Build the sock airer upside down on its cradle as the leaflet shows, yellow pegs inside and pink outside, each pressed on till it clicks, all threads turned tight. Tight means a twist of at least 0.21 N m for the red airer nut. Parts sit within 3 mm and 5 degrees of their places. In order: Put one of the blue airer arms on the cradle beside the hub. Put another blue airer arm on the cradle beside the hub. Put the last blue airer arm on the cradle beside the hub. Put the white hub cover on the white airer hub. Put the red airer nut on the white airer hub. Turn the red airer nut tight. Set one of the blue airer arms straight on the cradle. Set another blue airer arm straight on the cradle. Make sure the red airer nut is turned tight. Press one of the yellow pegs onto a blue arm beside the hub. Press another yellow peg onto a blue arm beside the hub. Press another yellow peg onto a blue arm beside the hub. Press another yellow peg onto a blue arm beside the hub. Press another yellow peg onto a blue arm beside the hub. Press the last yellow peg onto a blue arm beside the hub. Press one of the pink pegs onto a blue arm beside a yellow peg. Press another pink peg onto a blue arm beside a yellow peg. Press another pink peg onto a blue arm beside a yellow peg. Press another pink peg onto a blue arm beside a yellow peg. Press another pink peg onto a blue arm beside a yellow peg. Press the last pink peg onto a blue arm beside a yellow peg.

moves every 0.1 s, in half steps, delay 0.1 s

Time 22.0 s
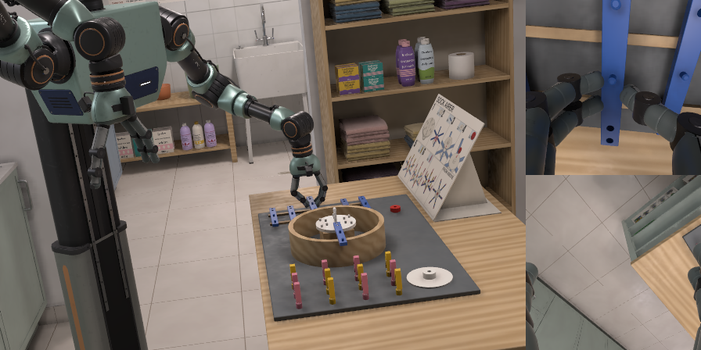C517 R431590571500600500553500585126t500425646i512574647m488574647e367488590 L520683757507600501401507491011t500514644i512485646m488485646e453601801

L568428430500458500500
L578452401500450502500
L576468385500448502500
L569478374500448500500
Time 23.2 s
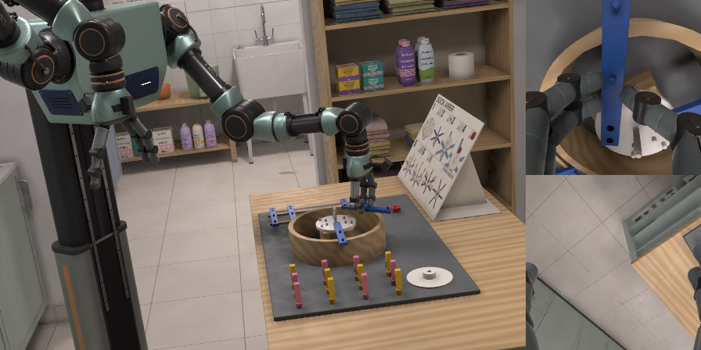C517 R431590571500600500553500585126t500425646i512574647m488574647e367488590 L550668690502600507451507413012t500514644i512485646m488485646e479611727

L491514479
L494512497
hold
L499502504
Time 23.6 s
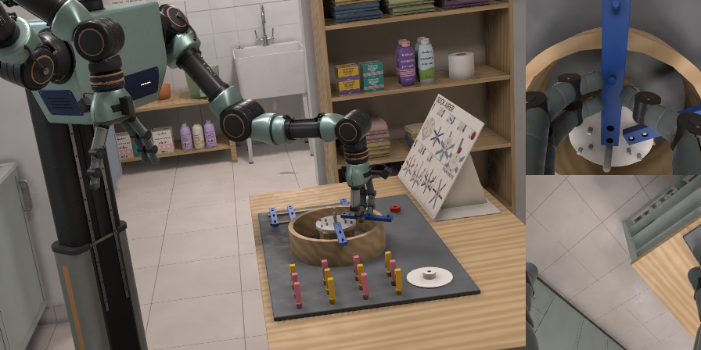C517 R430590571500600500553500585126t500425646i512574647m488574647e366488590 L549671685503600507453508412012t500514644i512485646m488485646e478610722

hold
hold
hold
hold
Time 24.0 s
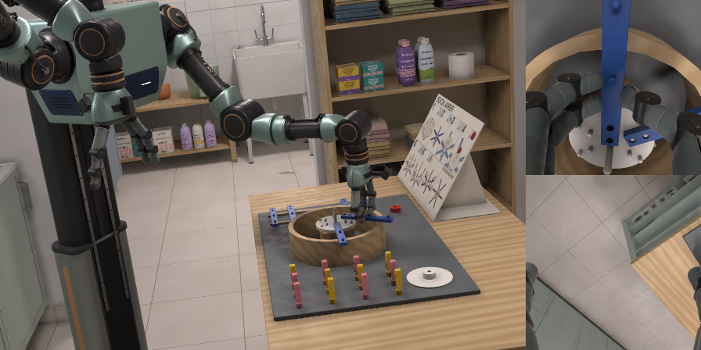C517 R431590571500600500553500585126t500425646i512574647m488574647e366488590 L549671685503600507453507412012t500514644i512485646m488485646e478610722

hold
L499496506
hold
hold
L498500502
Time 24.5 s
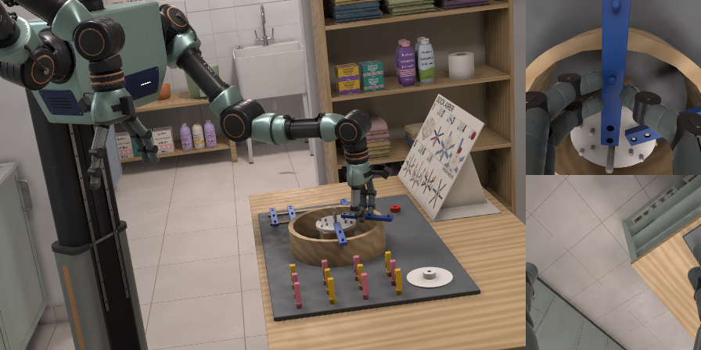C517 R431590571500600500553500585126t500425646i512574647m488574647e366488590 L549671685503600507453507412012t500514644i512485646m488485646e478610722

hold
L498502500500500498500
L498504498
L498506498
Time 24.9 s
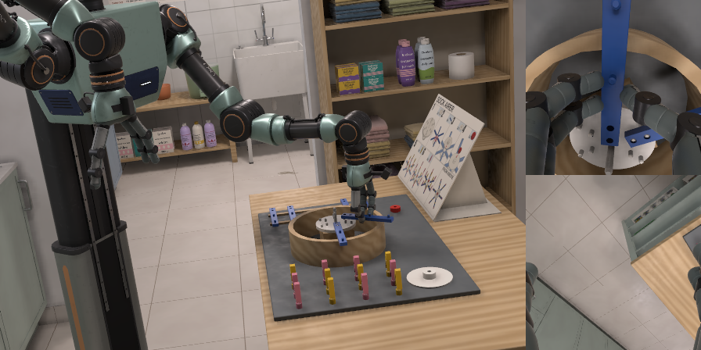C517 R431590571500600500553500585126t500425646i512574647m488574647e366488590 L549671685504600507453508412012t500514644i512485646m488485646e478610722

L498506500
L498510502
L498512502
L500512502
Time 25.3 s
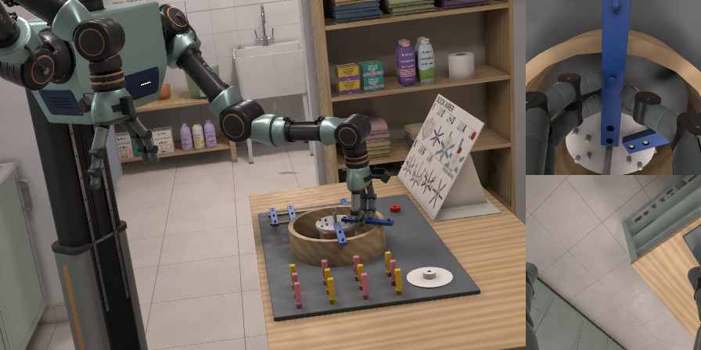C517 R431590571500600500553500585126t500425646i512574647m488574647e366488590 L549674684504600507453508412012t500514644i512485646m488485646e478610721

L498510502
L498504502
hold
hold
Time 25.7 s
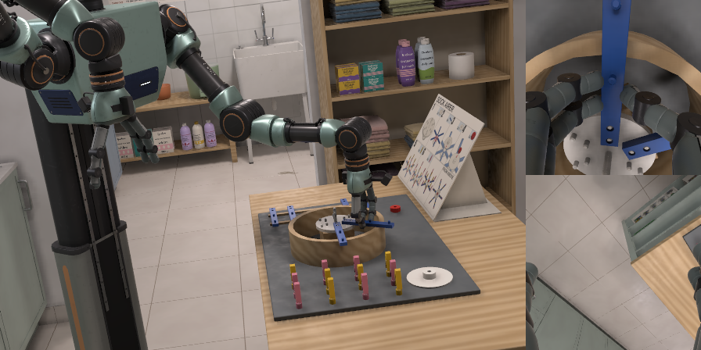C517 R430590571500600500553500585126t500425646i512574647m488574647e366488590 L549675684504600507453508412011t500514644i512485646m488485646e478610721

hold
Lt500488495i500511496m500511496
L499500504t500500501i500501500m500501500
Lt500502500i500499500m500499500
Lt500502500i500497500m500497500
L498500502t500503499i500496500m500496500
L497494504t500509500i500492500m500492500
L497474506t500515500i500487500m500487500
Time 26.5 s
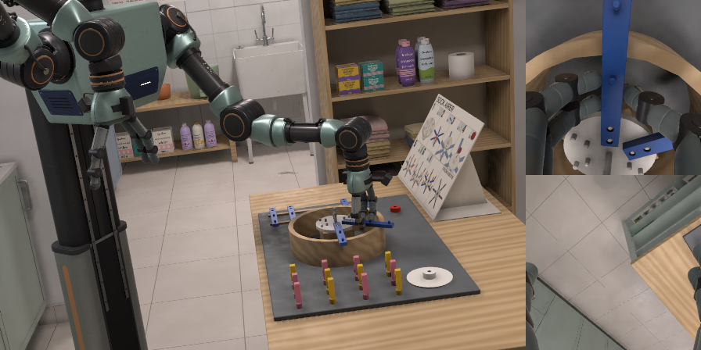C517 R431590571500600500553500585126t500425646i512574647m488574647e367488590 L549675684504600507453508412018t500517645i512482646m488482646e478610721

L496456516500502500500
L489450549500512500500
L480460586500524500500t500503500
L470476617500536502500
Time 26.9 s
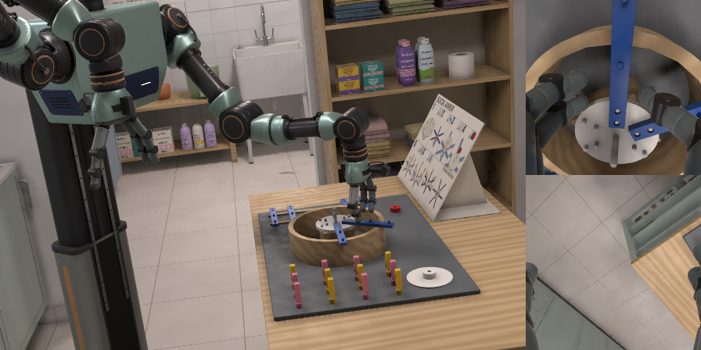C517 R431590571500600500553500585126t500425646i512574647m488574647e366488590 L548668688504600507450508414043t500531645i512470646m488470646e477612725

L461492626500544502500
L450506631500548502500
L441512623500548502500
L433518620500550502500
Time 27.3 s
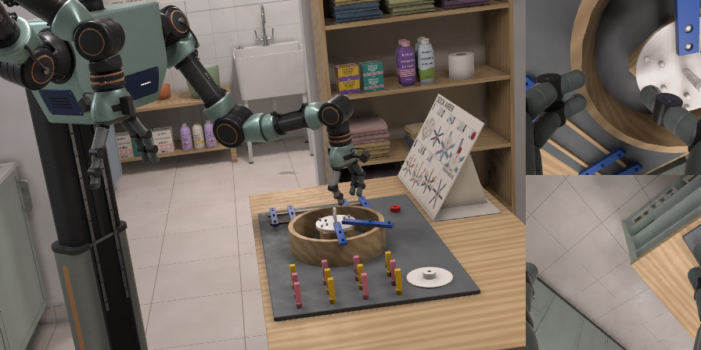C517 R431590571500600500553500585126t500425646i512574647m488574647e366488590 L541666712506600505428508431045t500532645i512469646m488469646e469619749

L428520614500550502500
L421524606500548502500
L414526599500548502500
L407530592500548500500
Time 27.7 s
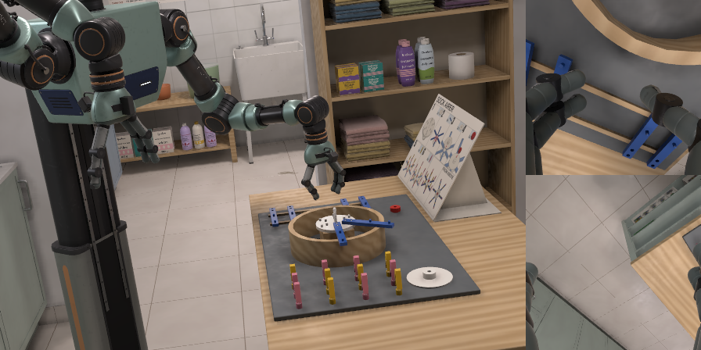C517 R431590571500600500553500585126t500425646i512574647m488574647e367488590 L527670736507600503408507461045t500532645i512469646m488469646e459614781

L406534586500546500500
L417538566498532502500
L433540548498520502500
L460536527
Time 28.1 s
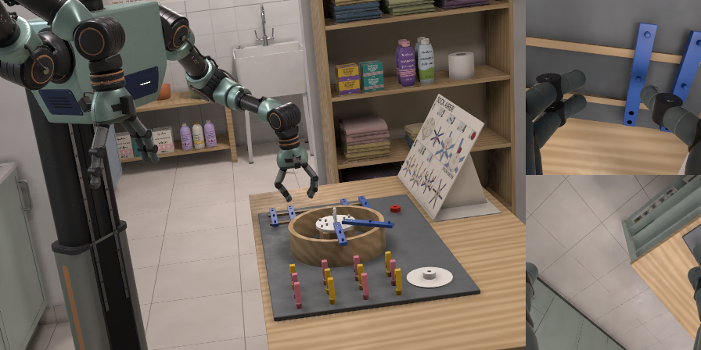C517 R431590571500600500553500585126t500425646i512574647m488574647e367488590 L509677753507600501401507491045t500532645i512469646m488469646e451596807

L480530513
L494516503
hold
hold
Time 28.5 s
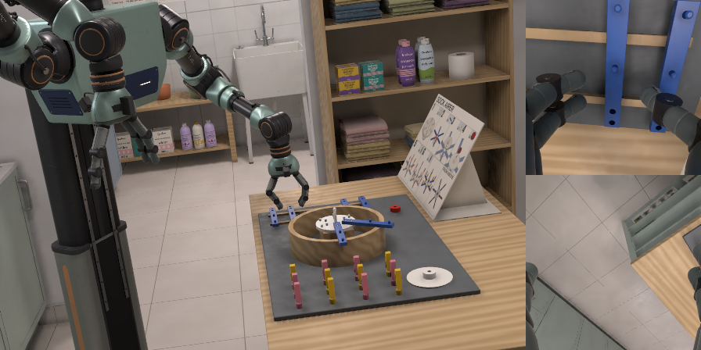C517 R431590571500600500553500585126t500425646i512574647m488574647e367488590 L504684756507600500400507494045t500532645i512469646m488469646e447595808

hold
L497512504t500493500i500508500m500508500
L497526504t500489500i500511500m500511500
L498532502t500489500i500511500m500511500
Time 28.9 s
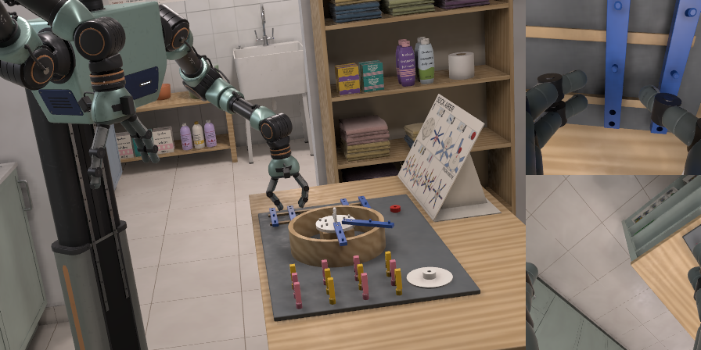C517 R431590571500600500553500585126t500425646i512574647m488574647e367488590 L503685757507600500400507494039t500529645i512472646m488472646e447596808

L500528502t500489500i500511500m500511500
L498518500t500497500i500501500m500501500
L498508500t500492497i500506498m500506498
Lt500498500i500503500m500503500
